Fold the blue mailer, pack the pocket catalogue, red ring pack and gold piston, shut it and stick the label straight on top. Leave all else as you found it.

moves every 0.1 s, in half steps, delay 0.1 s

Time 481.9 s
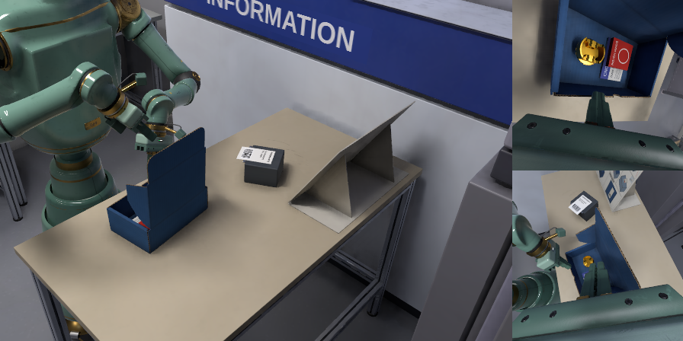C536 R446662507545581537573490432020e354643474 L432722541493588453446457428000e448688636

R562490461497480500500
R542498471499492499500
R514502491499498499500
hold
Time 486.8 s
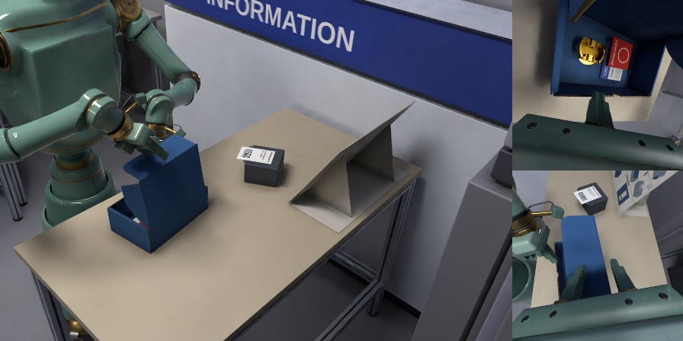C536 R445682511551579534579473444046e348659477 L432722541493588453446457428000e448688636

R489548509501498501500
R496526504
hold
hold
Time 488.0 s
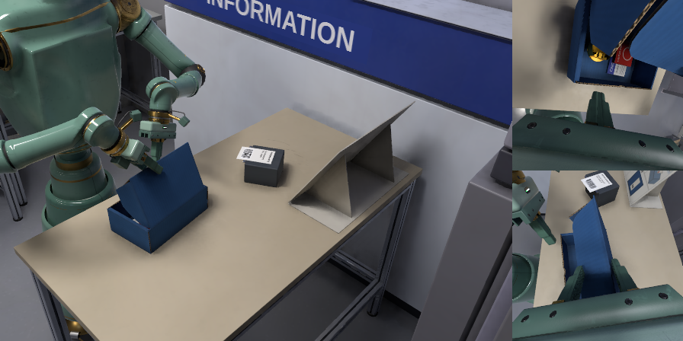C536 R439694515549579536580475445050e343665478 L434715552493588454446458427000e453685646

R470570519489500485510 L542484534
R471578517485500478500 L550486525
R474572517485500478500 L552488525
R465548525496500496500 L552488525
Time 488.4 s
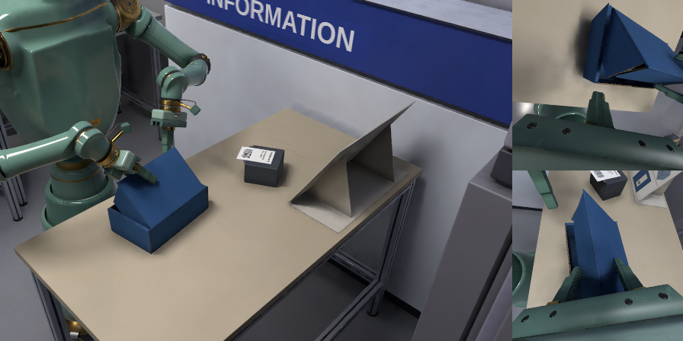C536 R432710519559575530576461448061e330676482 L444711561492589454446458427000e457678657

R454524531511500518514 L550486525
R458530527519500530500 L551486527
R470544519522500533500 L551488527
R485540511515500522500 L552488525e504484522
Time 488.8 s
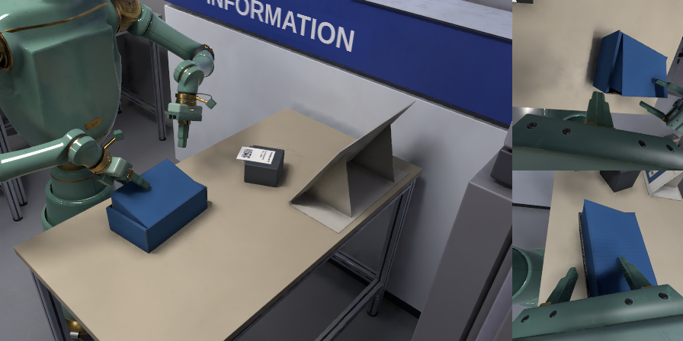C536 R425716524552579534579471446075e328675482 L454708566492588454446458427000e459674662

R493526505 L547488523
R496514502 L526492515
hold
hold
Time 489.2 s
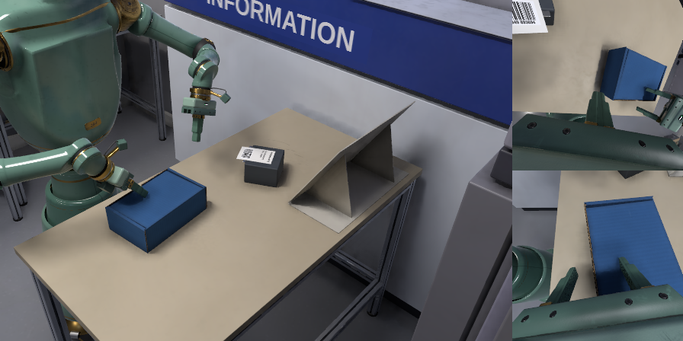C536 R423722526545580539581482444075e329677483 L463706571492588454446457427000e460671667

R500502500
L500500500
hold
R500492497 L504502504504506490510
R497472492e500492494 L512504513508518473507
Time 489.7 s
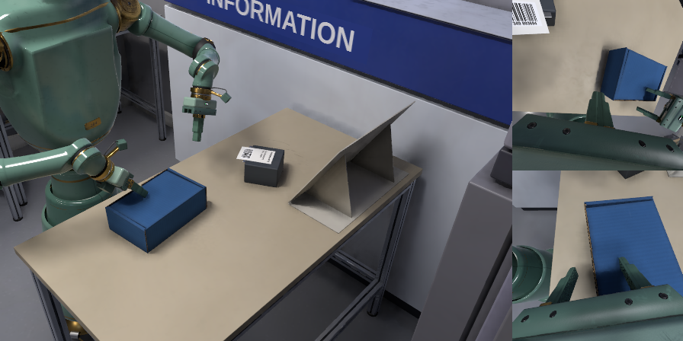C536 R423722526544581539581483444075e329676483 L464706571494589455443460428004e460670666

R496456486 L520506520511524461505
R493454483 L521504521512526460500
R494458476500500500497 L521504521513526458503
R497464465 L524504521512526457500
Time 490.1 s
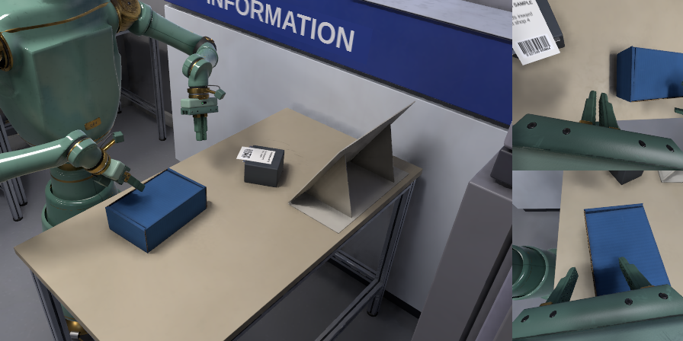C536 R422713523544581539581483444074e328673481 L468707575510592462424482437010e460670667

R495472458500500500496 L521504521513526458503
R493480451 L520504520513526458500
R491486447500500500496 L521504519513526458504
R493488445 L521502519512526457500
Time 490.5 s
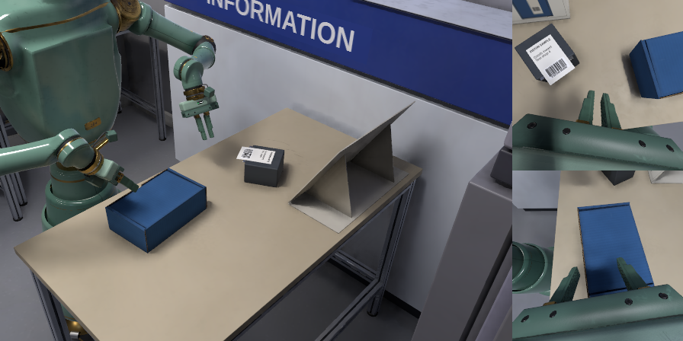C536 R421708513544581539581483444064e325668477 L473708579532588466412514454017e460669669

R494488444500500500496 L521502519512528457503
R493490445 L521500519513526458500
R493490445500500500496 L521500519513526458504
R493488445 L519500517510526458500
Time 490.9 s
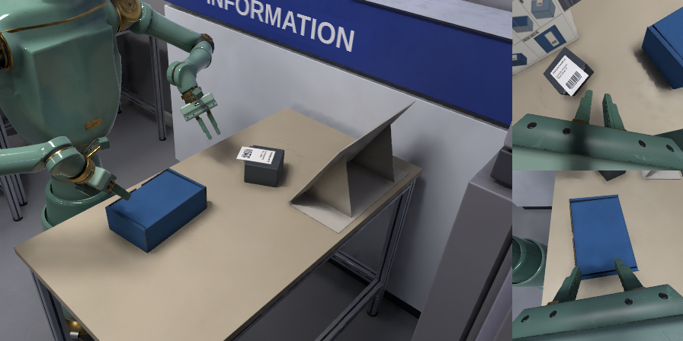C536 R419706501544581539581483444056e322664476 L478708583552578465415546475024e458669674

R494488447500500500496 L519500517510526458503
R494490447 L521502516512526457500
R493490445500500500496 L522504514513526458503
R493488445 L525508514513526458500
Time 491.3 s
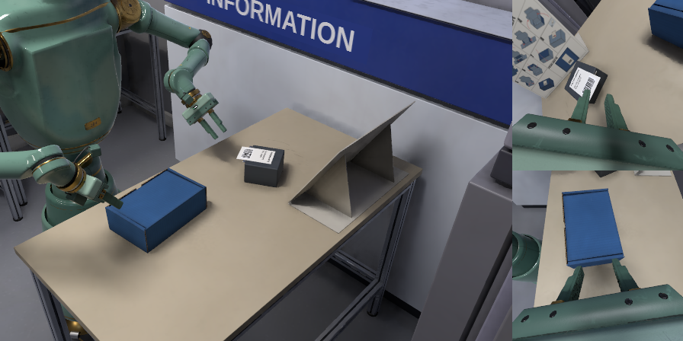C536 R417703487544580540581483444048e321661474 L483709587568560458433575499030e455667681

R493488445499500501496 L533522505509524463500
R493488445 L547546496506518473500
R495492458 L542548492503510484500
L521526495
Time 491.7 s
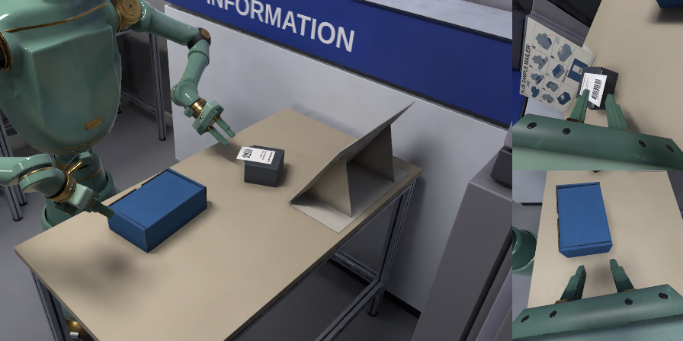C536 R416701477544581539581483444044e321659473 L491716587573548452451586511030e454667683

L504504498500500500503
R499498501
hold
L500500500
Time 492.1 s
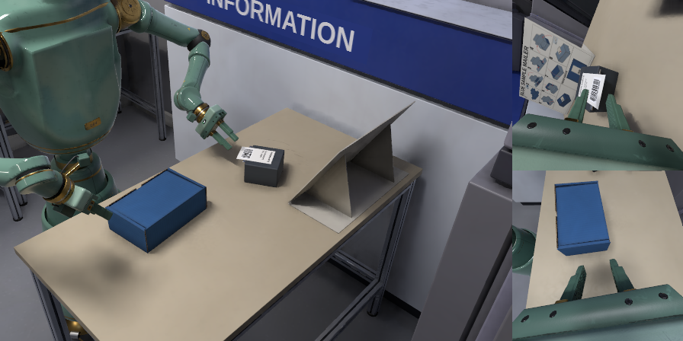C536 R415700476544581539581483444044e321658473 L492717587573548451451587512033e454668682

hold
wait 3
R499500499
hold
hold
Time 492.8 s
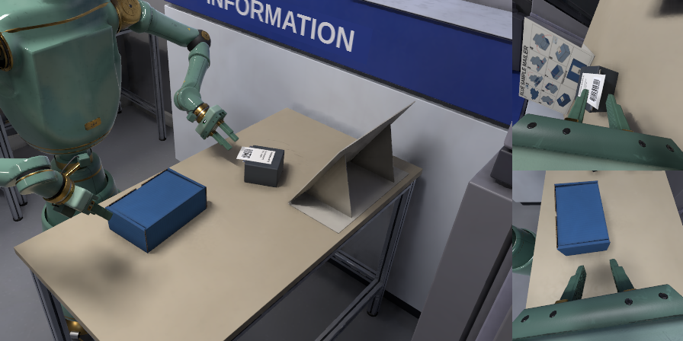C536 R415700475544581539581483444044e321658473 L492717587573548451451587511033e454668682

hold
L517508493
L530518487
L536522484
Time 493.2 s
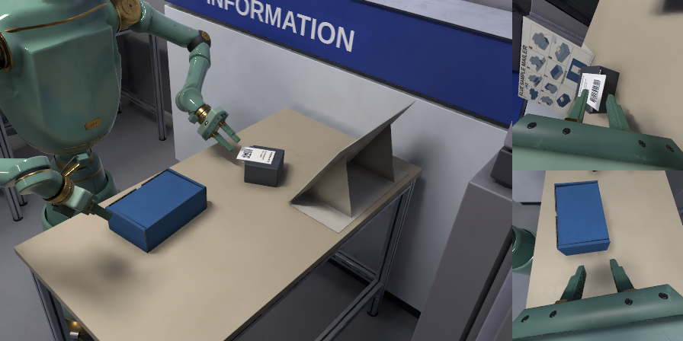C536 R415700475544581539581483444044e321658473 L495719585573547451451587511033e454668681

L533520487500500500483
L519506493
L507492498500500500482
L503486500
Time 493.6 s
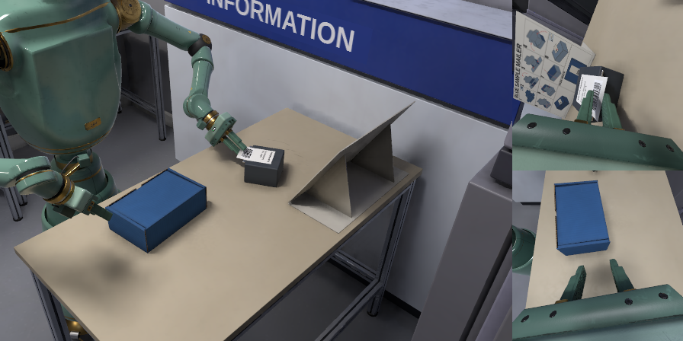C536 R415700475544581539581483444044e321658473 L501720583574547451452587511000e455670677

L497494500
L499492501
hold
hold
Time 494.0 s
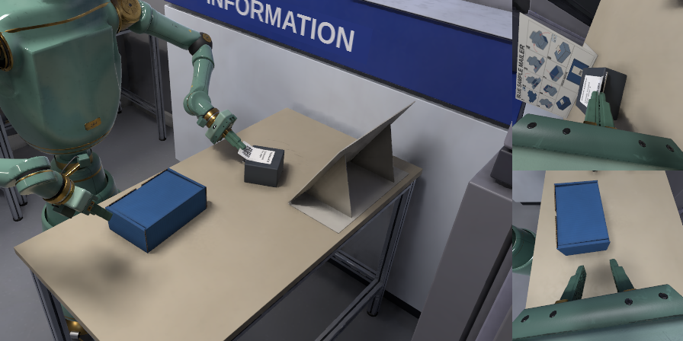C536 R415700475544581539581483444044e321658473 L501719583573548452451587511000e456669677

hold
L503474500
L506446500
L501426499e515464510
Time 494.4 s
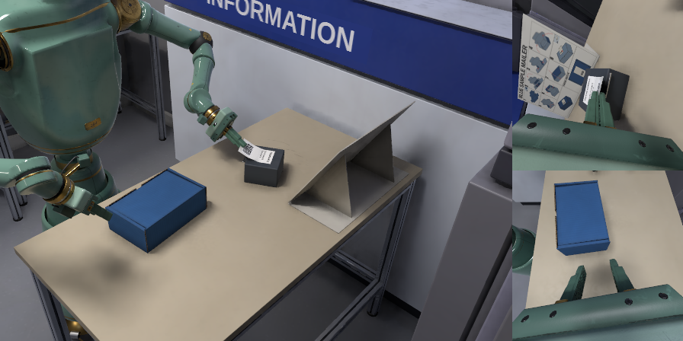C536 R415700475544581539581483444044e321658473 L501714583573548452451587511000e457667679

L490418494500502500500e516462506
L463432467501508501500
L438454440502512504500
L422472419502516504500
